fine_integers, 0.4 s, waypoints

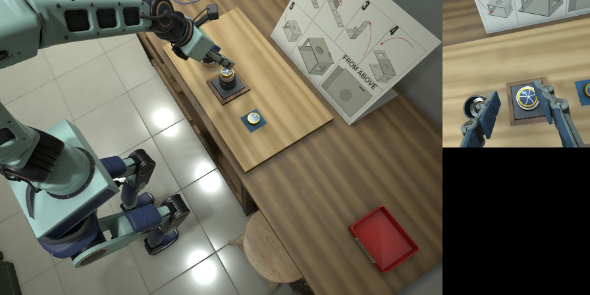R 560 -26 161, 51 -2 -86, -4 -100 0, 57. Base. Camera 270 -472 811, 16 33 -93, 77 -63 -8
55981,-2551,16092,30140,-646,8349,5711,0,0,0

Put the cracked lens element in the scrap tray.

55641,-4056,14816,29681,-1051,9422,5584,-2,0,1
